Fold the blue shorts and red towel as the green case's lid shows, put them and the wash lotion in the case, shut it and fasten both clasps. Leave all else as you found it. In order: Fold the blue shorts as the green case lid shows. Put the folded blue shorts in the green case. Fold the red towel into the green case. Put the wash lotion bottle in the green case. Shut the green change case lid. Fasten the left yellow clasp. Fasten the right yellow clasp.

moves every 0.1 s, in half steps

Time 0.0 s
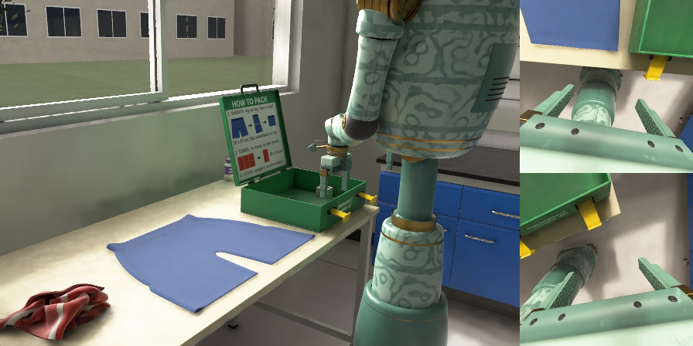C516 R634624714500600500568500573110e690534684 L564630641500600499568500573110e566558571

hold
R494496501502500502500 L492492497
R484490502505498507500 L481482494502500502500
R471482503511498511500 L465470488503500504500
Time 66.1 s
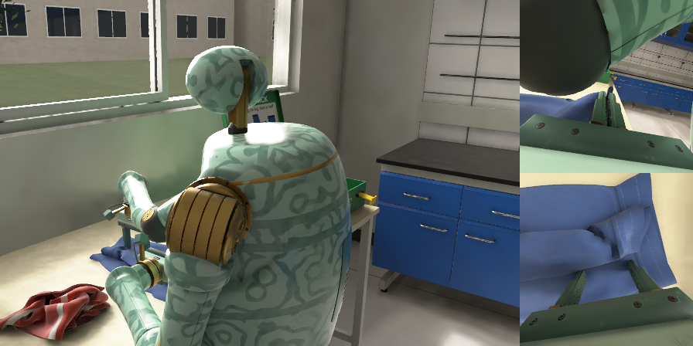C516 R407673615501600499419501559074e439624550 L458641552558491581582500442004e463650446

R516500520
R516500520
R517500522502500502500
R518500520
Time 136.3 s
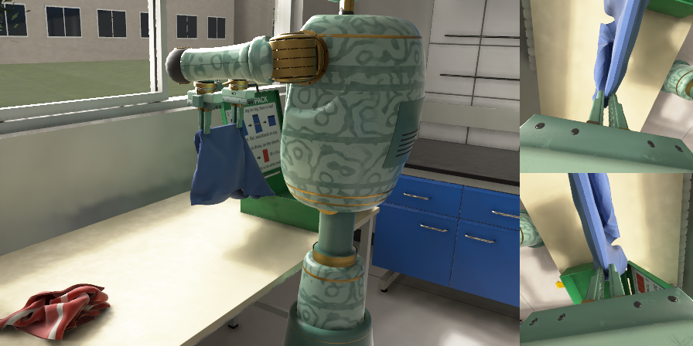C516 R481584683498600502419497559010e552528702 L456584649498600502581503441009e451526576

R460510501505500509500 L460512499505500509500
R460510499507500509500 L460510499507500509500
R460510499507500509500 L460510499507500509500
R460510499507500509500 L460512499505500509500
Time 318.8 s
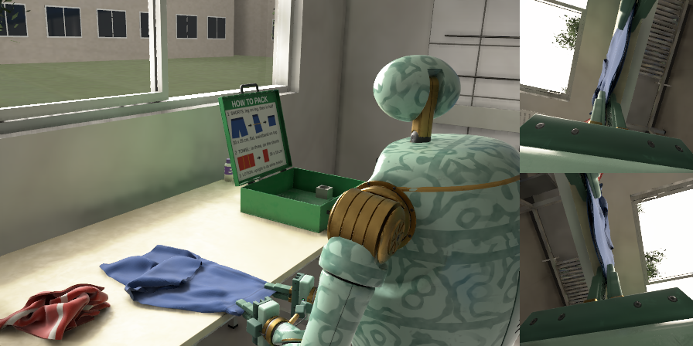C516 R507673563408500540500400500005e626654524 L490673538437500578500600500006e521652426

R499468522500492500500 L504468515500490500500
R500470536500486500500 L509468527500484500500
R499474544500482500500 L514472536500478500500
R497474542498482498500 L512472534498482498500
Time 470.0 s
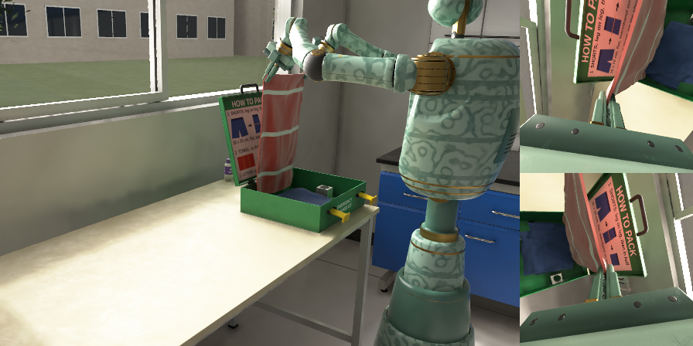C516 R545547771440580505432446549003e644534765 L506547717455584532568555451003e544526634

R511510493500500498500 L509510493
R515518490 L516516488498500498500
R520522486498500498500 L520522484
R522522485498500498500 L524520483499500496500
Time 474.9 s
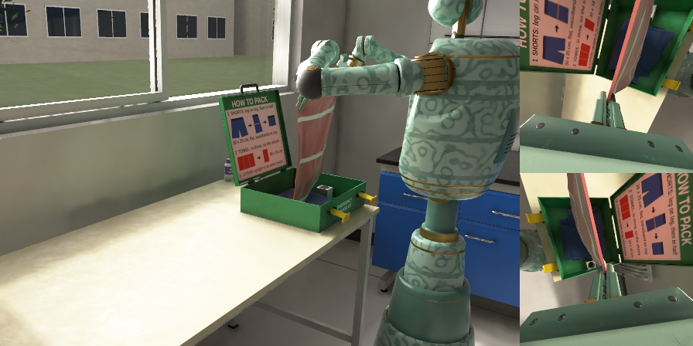C516 R575562748453588505425457549003e663538774 L536567694469589532575544451003e538537609

hold
hold
hold
hold
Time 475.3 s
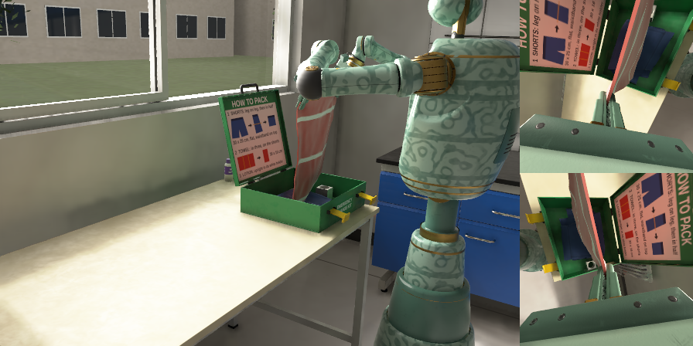C516 R575562748453588505425457549003e663538774 L536567694469589532575544451003e538537608

hold
hold
hold
hold
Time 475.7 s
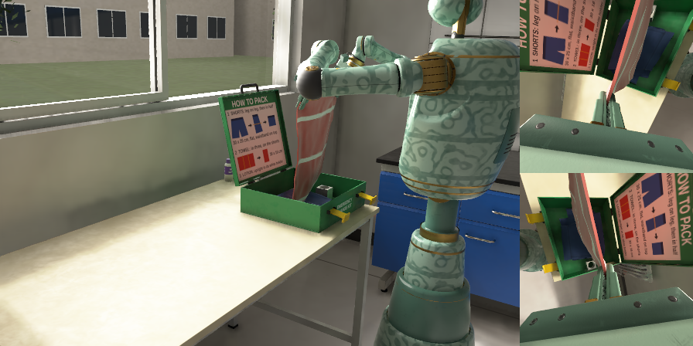C516 R575562748453588505425457549003e663538774 L536567694469589532575544451003e538537608

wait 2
R498496502 L498496502
R493494507500502502500 L491492507
R488490513 L482486514498502502500
R484488516500502502500 L477482519498502504500
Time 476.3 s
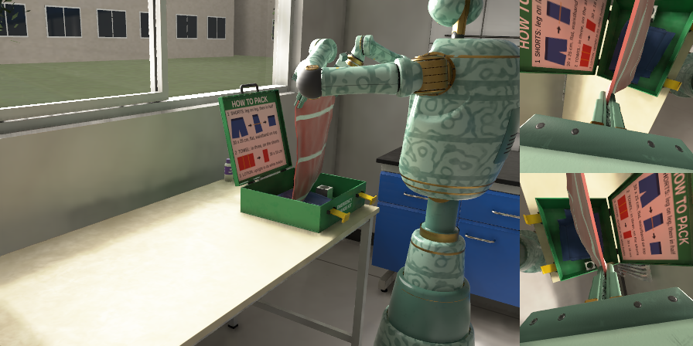C516 R574561749452588506425456550003e663538773 L534566695469590532575544450003e538536610

R482486516500504504500 L477480519500502504500
R482486516 L477480519500504504500
R482484516498502504500 L475480519
R482484516498502504500 L475480519500502502500
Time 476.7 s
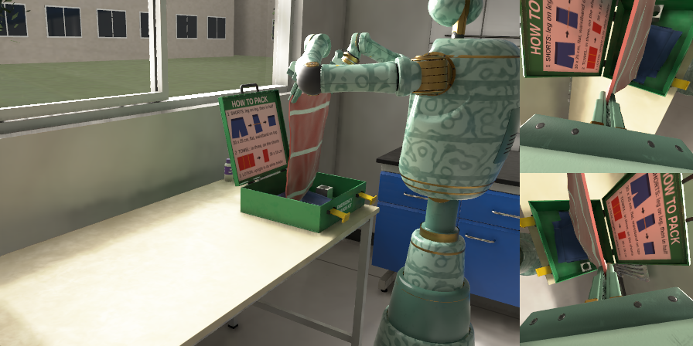C516 R570558753450587506427455552003e661537773 L529562700467589531573545448003e538535614

R482486516500504504500 L477480519500502502500
R482486516500504502500 L477480519500504504500
R482486516500504502500 L477480519500504504500
R482486516500504504500 L475480519500502504500
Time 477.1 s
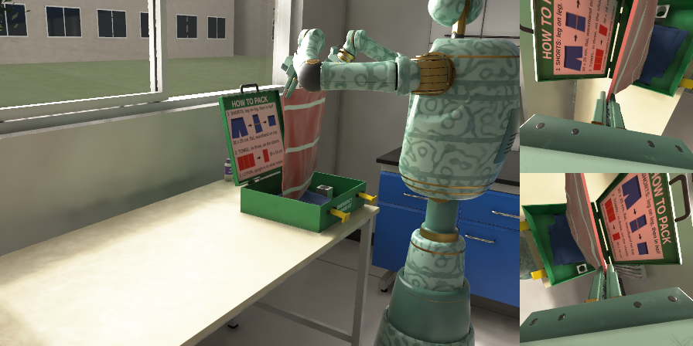C516 R566555756449586506430454554003e658536772 L524558704466589532570546446003e539533619

R484486516 L477480521500502504500
R484486518500502504500 L477482521
R482488518500504504500 L477484521500504502500
R480490516 L475484521500504504500
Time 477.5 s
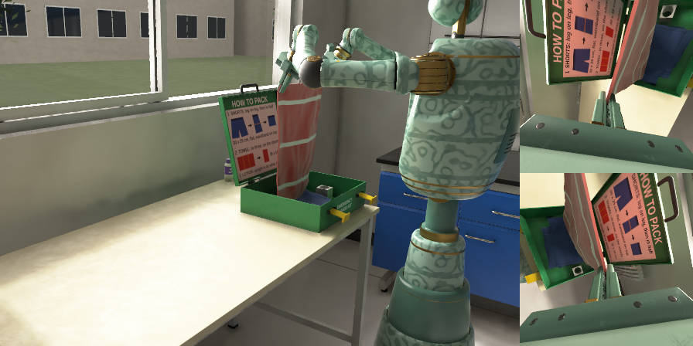C516 R562553760447585507432453555003e656536771 L519555708466588531569547445003e540531624

R480490516500504502500 L473486521500504504500
R480490518500504504500 L473486521
R480490518 L475486521501502504500
R482492518502504502500 L477486521501504504500
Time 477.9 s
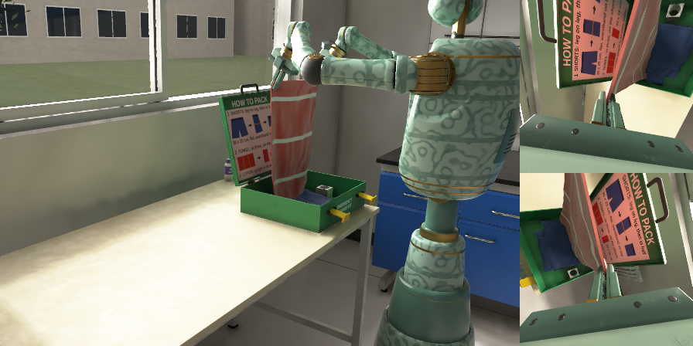C516 R558551764446584508434452557003e652535770 L514552713465588532567547443003e542529629

R482490516501504504500 L475486521
R480490514 L475488521502504502500
R484492514500502502500 L480488518501502504500
R489494509500502502500 L484490512
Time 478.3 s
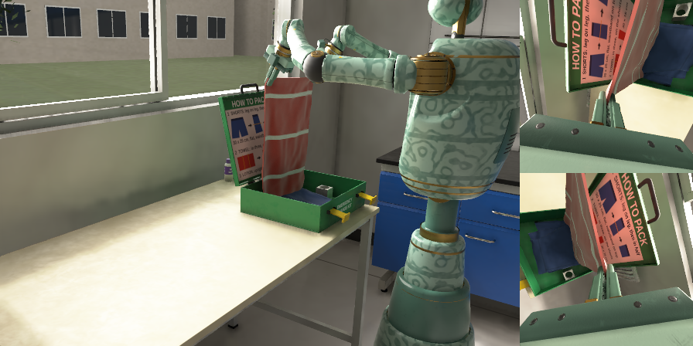C516 R553549768445583509436450558003e649534768 L508550718464587533564549442003e545527634

R496494503 L493494505500502502500
hold
R502498500
hold
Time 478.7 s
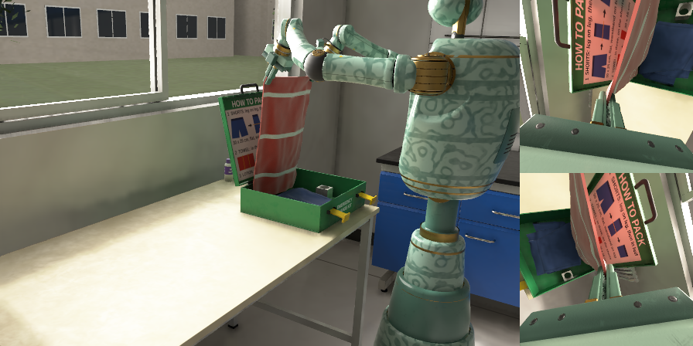C516 R552549768444582509436450558003e649534768 L507549719463587534564550441003e545527635

R502500500500502500500
hold
hold
hold
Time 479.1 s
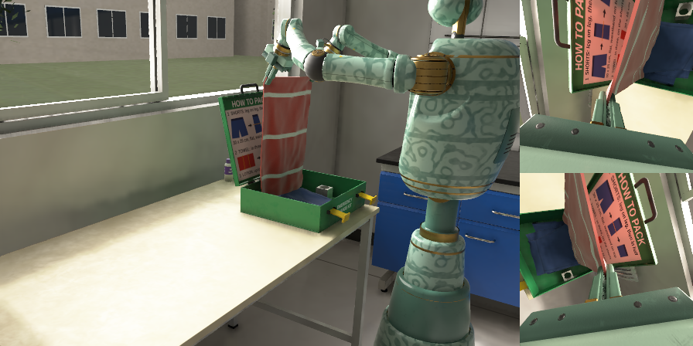C516 R552549768444582510437450559003e649534768 L507549719463587534564550441003e545527635

hold
hold
hold
hold
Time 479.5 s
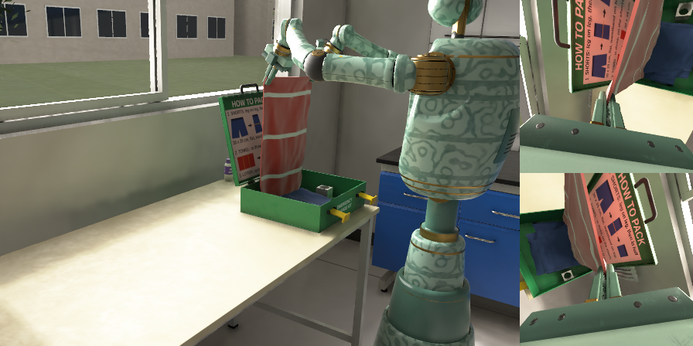C516 R552549768444582510437450559003e649534768 L507549719463587534564550441003e545527635

R500498498
hold
hold
hold
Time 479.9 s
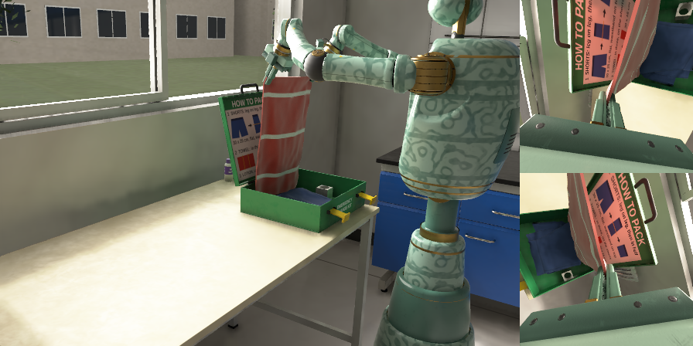C516 R552549768444582510436450559003e649534768 L507549719463587534564550441003e545527635

hold
hold
hold
hold
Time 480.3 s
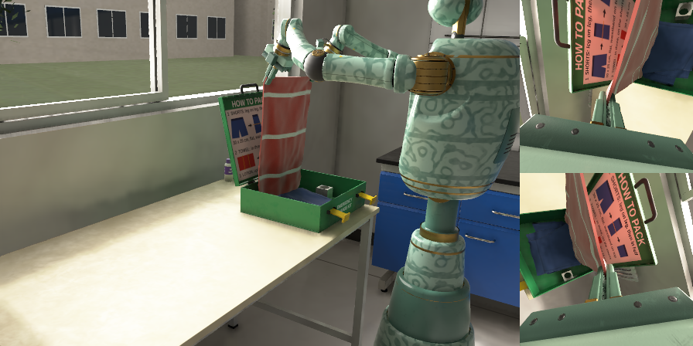C516 R552549768444582510436450559003e649534768 L507549719463587534564550441003e545527635

hold
hold
hold
hold
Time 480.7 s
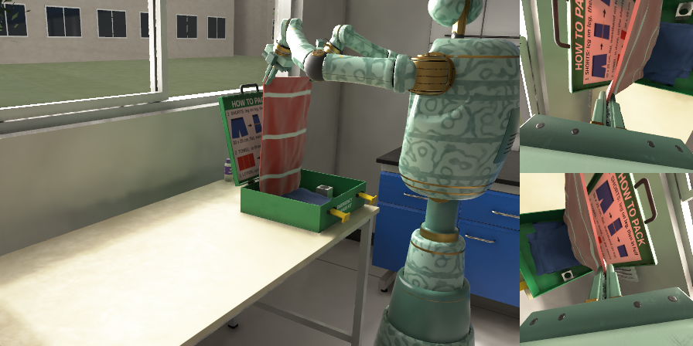C516 R552549768444582510436450559003e649534768 L507549719463587534564550441003e545527635

hold
hold
hold
hold
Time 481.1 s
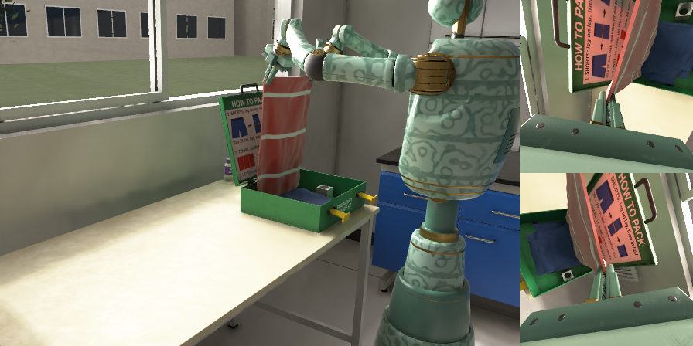C516 R552549768444582510436450559003e649534768 L507549719463587534564550441003e545527635

hold
hold
hold
hold
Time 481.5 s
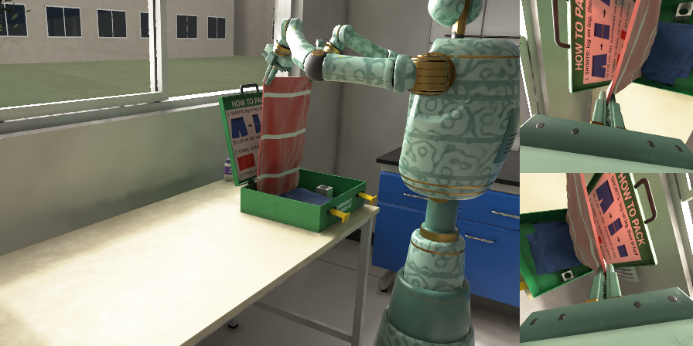C516 R552549768444582510436450559003e649534768 L507549719463587534564550441003e545527635

hold
hold
hold
hold
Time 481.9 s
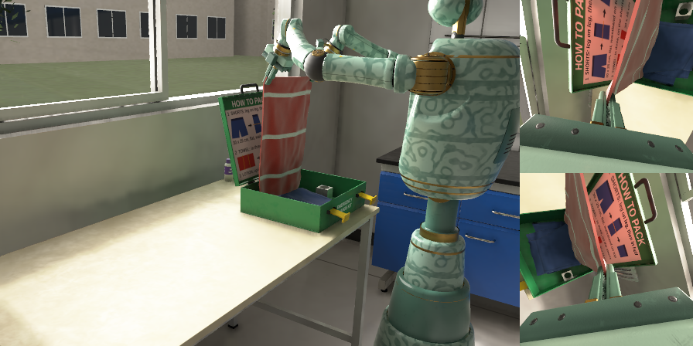C516 R552549768444582510436450559003e649534768 L507549719463587534564550441003e545527635

hold
hold
R504504497 L504504497
R507512495 L507512493
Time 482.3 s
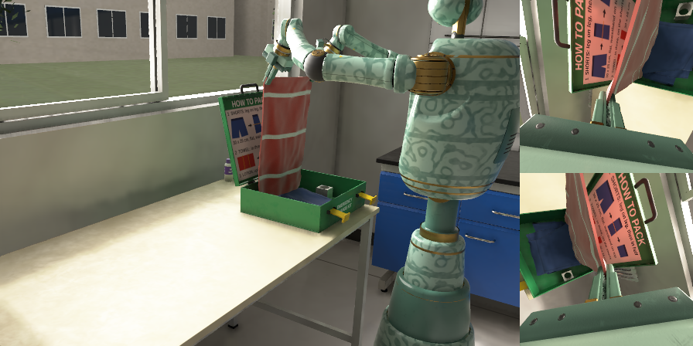C516 R552549768444582510436450559003e649534768 L507549719463587534564550441003e545527635

R511518491 L512520487
R514522486 L518520484
R520520482498500500500 L525518481
R525514481 L527516479498500498500
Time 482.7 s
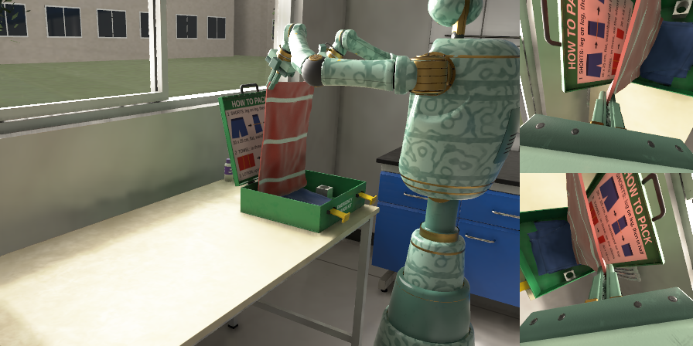C516 R555554765444582510437450559003e652537770 L510554716463587534564550441003e543531630

R527512479498500498500 L529512479498498498500
R527512479498500498500 L529512479498498498500
R527512479498498498500 L527514477
R525512481498498498500 L527514477498500498500
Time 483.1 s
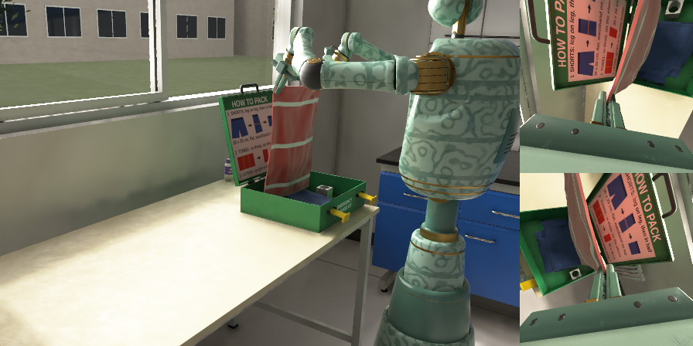C516 R560556762445583509436451559003e657538771 L516556712464587533565549442003e541533626

R525512481 L529512477496500498500
R526514481496500498500 L529512479
R526516481496498498500 L526516481498498498500
R522518483 L525520481498498498500
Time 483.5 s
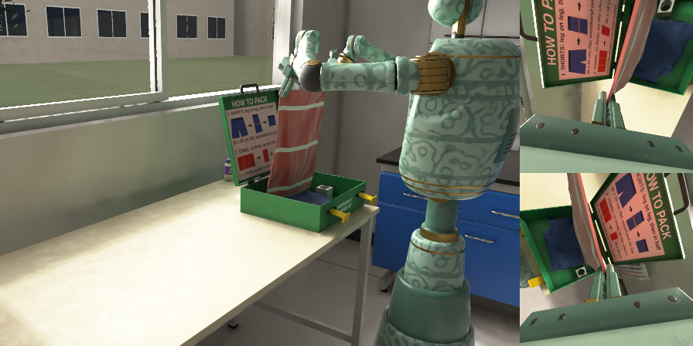C516 R565559758446584507435453559003e661540773 L521559708464588532565548441003e540534621

R520520484498498498500 L523522481496498498500
R520522484498498498500 L525522481497498496500
R520524484498496498500 L525522481
R520524486496496498500 L522520483498498498500
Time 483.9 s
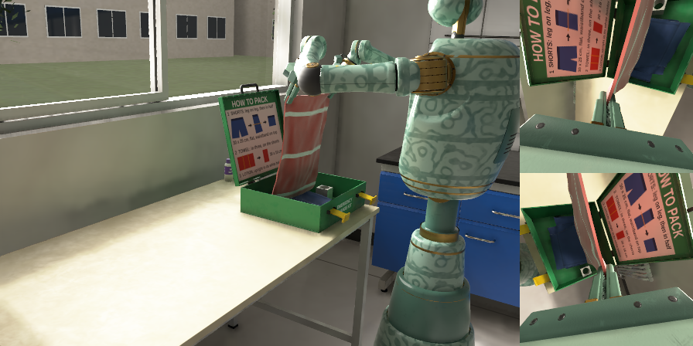C516 R570565754447584505433454558003e664542773 L527565703466589529568545442003e539536618

R516518488 L520518486498498498500
R511512491498498498500 L513514490498498498500
R507508495 L507506493
hold
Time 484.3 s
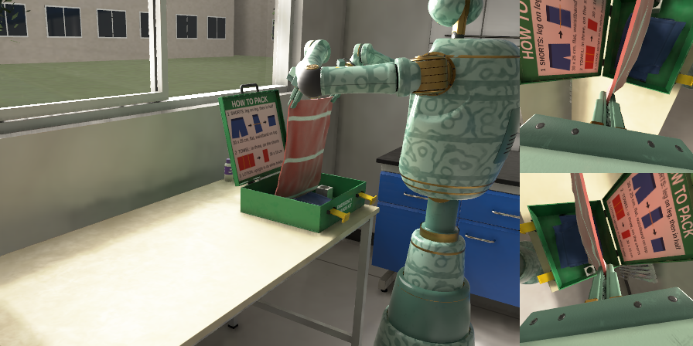C516 R572568752448585503431456558003e666544774 L530568701466590528569544443003e539537616

hold
hold
hold
hold
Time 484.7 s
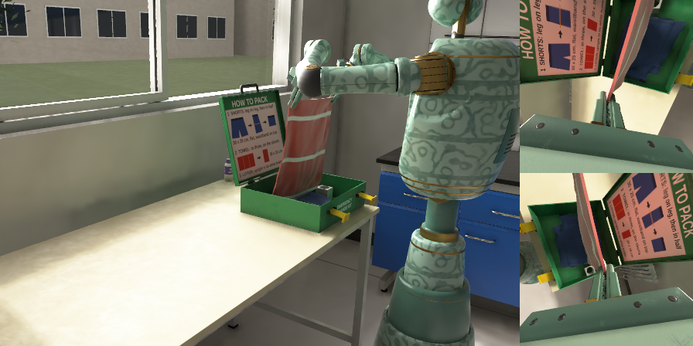C516 R572568752448585503431456558003e666544774 L530568701466590528569544443003e539537616

hold
hold
hold
hold
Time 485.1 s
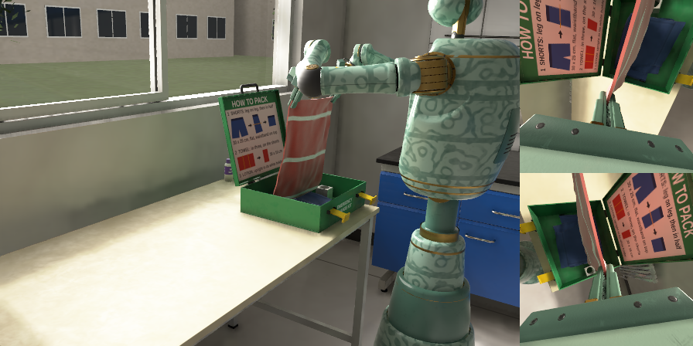C516 R572568752448585503431456558003e666544774 L530568701466590528569544443003e539537616

hold
hold
hold
hold
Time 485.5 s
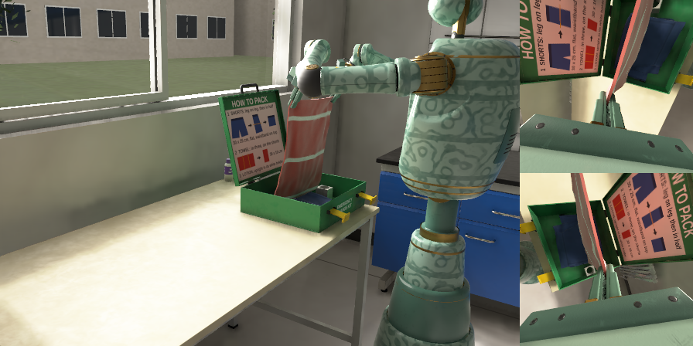C516 R572568752448585503431456558003e666544774 L530568701466590528569544443003e539537616

hold
hold
hold
hold
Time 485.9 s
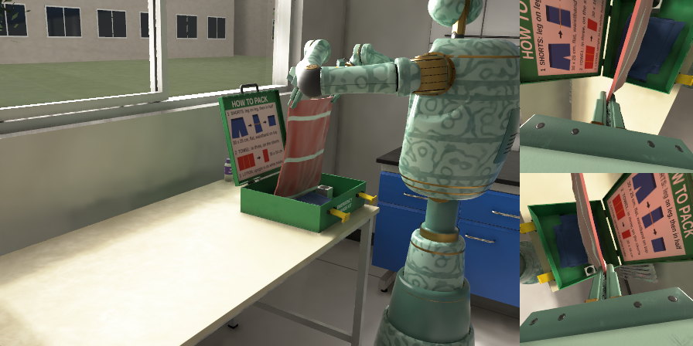C516 R572568752448585503431456558003e666544774 L530568701466590528569544443003e539537616

hold
hold
hold
hold
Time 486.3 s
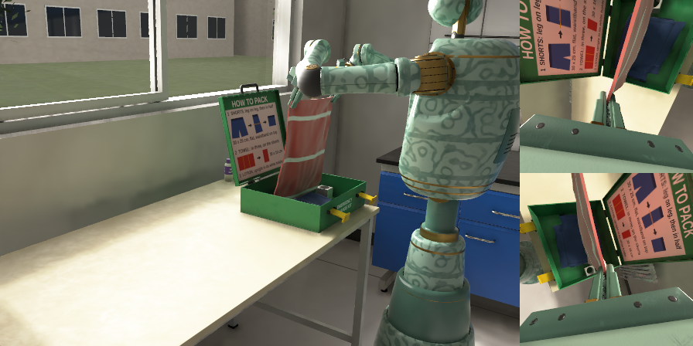C516 R572568752448585503431456558003e666544774 L530568701466590528569544443003e539537616

hold
hold
hold
hold
L502500498
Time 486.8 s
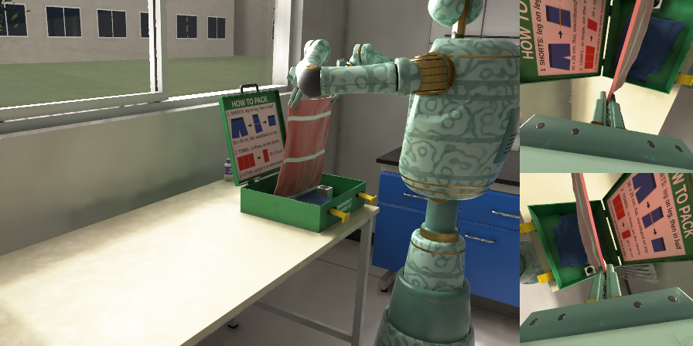C516 R572568752448585503431456558003e666544774 L530568701466590528569544443003e539537616

R504502497 L507504495
R509506493 L509508491500498500500
R512512487500498498500 L516514486
R514514484502496498500 L521520480500498498500
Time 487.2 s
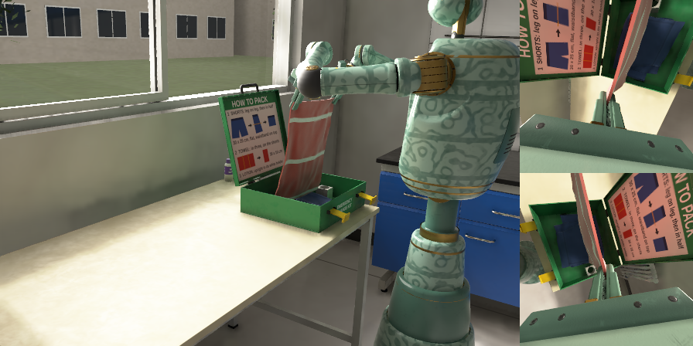C516 R573569751448585503431456558003e667544774 L531569700466590528569544443003e539538615

R516516484502496498500e506518499 L521522478500496498500
R516516484e508516499 L521520478500496498500
R516518484500498498500 L523520481500498498500
R518516484500496498500 L523520481500498498500
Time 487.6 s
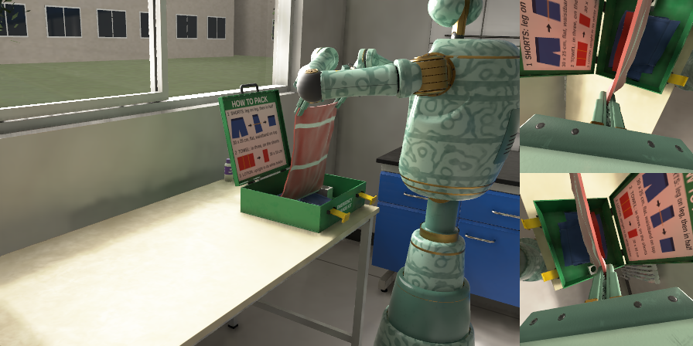C516 R576572748449586503429456555003e669547774 L536574696466590528571544445003e538540611

R518518484500496498500 L523522479500496498500
R516518484500496498500 L521522478500496498500
R516518484500496498500 L521522480500496498500
R516516484 L521520480
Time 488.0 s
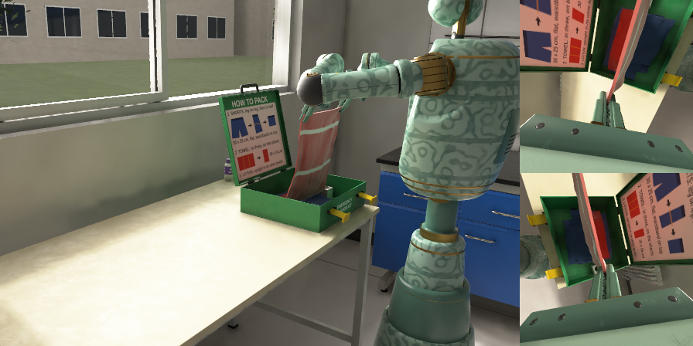C516 R580577744450586502427456553003e671549774 L541579691466590528573544448003e538542608

R514512488502498498500 L518516484500498498500
R509510491 L514512488e501516490
L507506493e501512494
hold
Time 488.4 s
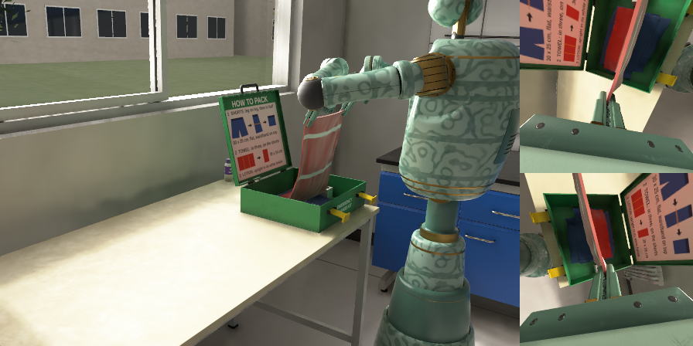C516 R582579742450587502426456552003e672550773 L543582688467590528574543448003e538545606

R502498500500498500500
hold
hold
hold
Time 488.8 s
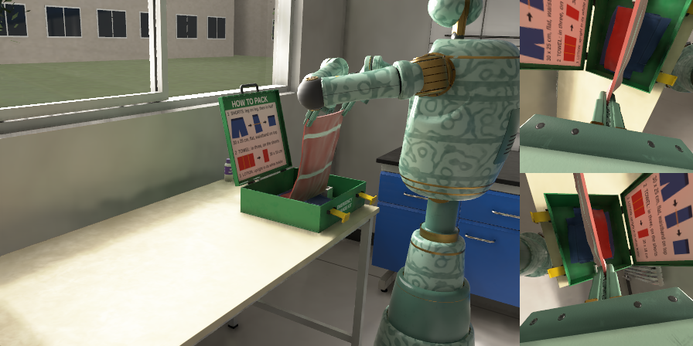C516 R582579742450587502426456551003e672550774 L543582688466590527574543448003e538544606

hold
hold
hold
hold
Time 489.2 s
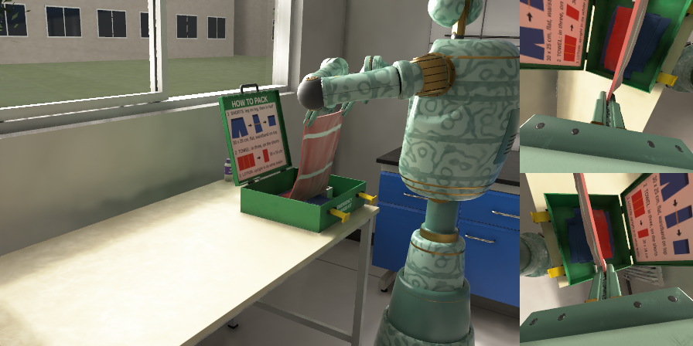C516 R582579742450587502426456551003e672550774 L543582688466590527574543448003e538544606

hold
hold
hold
L500500500502498500500
hold
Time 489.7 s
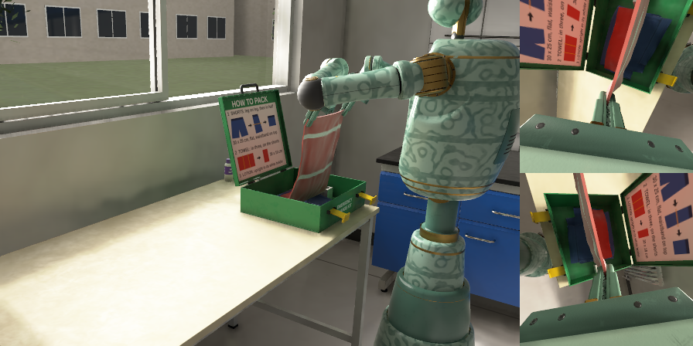C516 R582579742450587502426456551003e672550774 L543582688466590528574544449003e538544606

L500498498500500500500
hold
hold
L502500500
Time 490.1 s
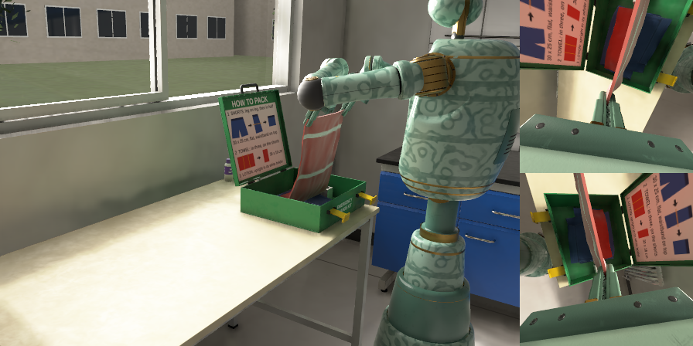C516 R582579742450587502426456551003e672550774 L543582688466590528574544449003e538544606

hold
hold
hold
hold
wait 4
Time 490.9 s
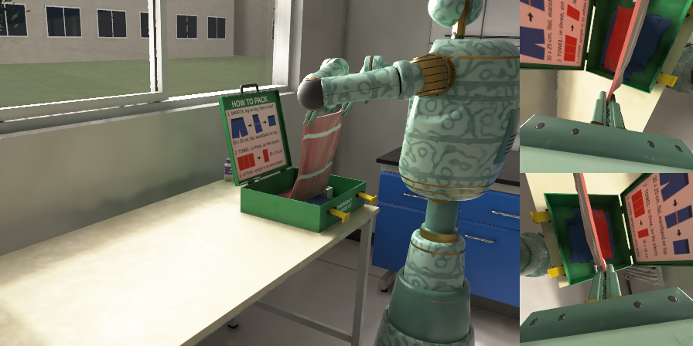C516 R582579742450587502426456551003e672550774 L543582688466590528574544449003e538544606

R494506503 L494504503
R487512508 L487510508
R480518514 L480518514500500498500
R475522519498500500500 L475524519
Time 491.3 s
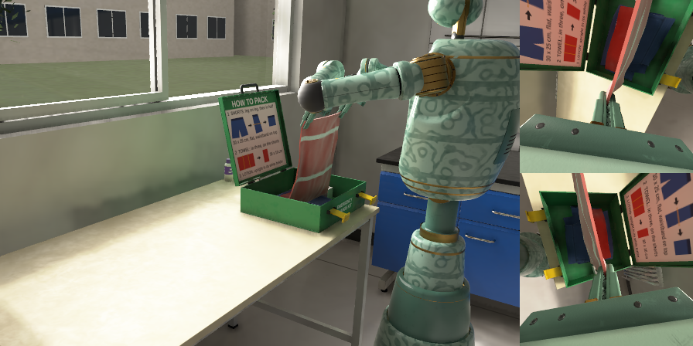C516 R579582745450587502426457551003e671551773 L540585691467590528574543449003e539546607

R473526521 L473524521
R473526521 L473524521
R474524519500500498500 L473524521
R474524519 L472524519
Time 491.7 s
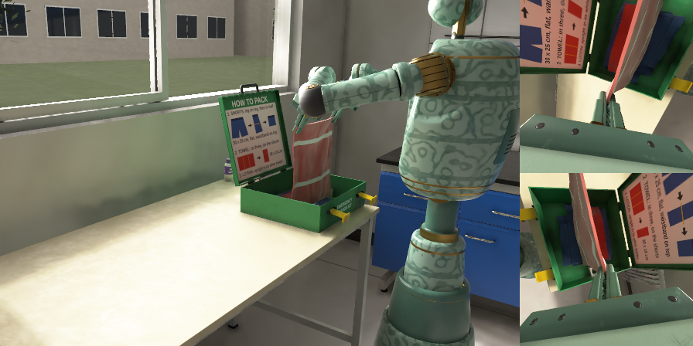C516 R573588749451587501425458552003e668554771 L534590695467590528574543449003e540550609

R473526521 L474526519500500498500
R474528519 L475528519
R475528519 L475528519
R477530519 L475528519
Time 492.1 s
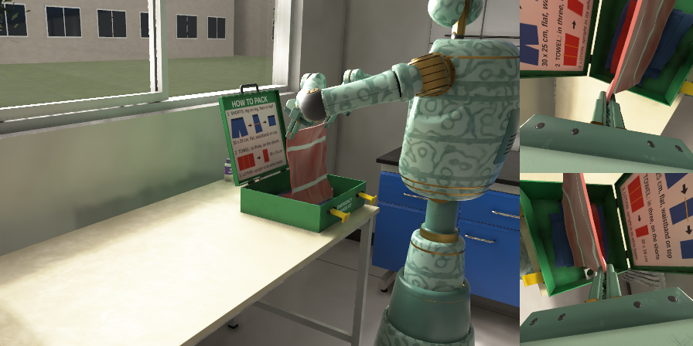C516 R568594753452587501425458551003e664557769 L529596699468591527575542449003e541553612

R475528519 L475528519
R476528517 L475528519
R476530517498502502500 L475528519
R476530517 L476528517
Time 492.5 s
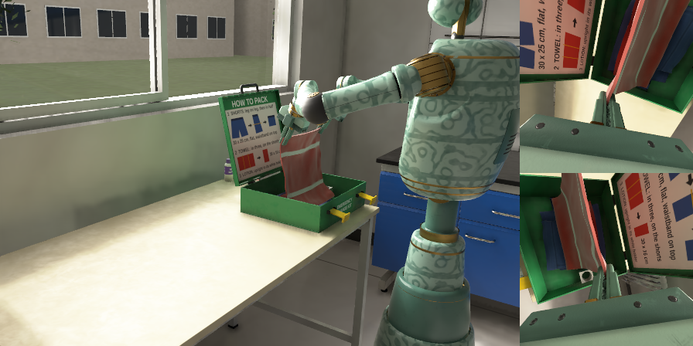C516 R562600757451587500426458552003e661560767 L523602703468591527575542449003e543556616

R477528519500500500500 L475528519
R477528519 L475528519
R475528519 L475528519500500502500
R475530519 L476528517
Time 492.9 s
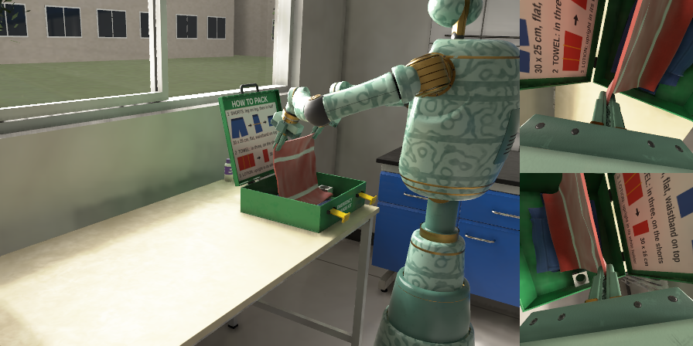C516 R556608762451587500425458552003e656563764 L517610708467591527574542448003e545559621

R475530519 L476528517
R475528519 L475528519
R476528517 L475528519
R476528517500500502500 L475528519
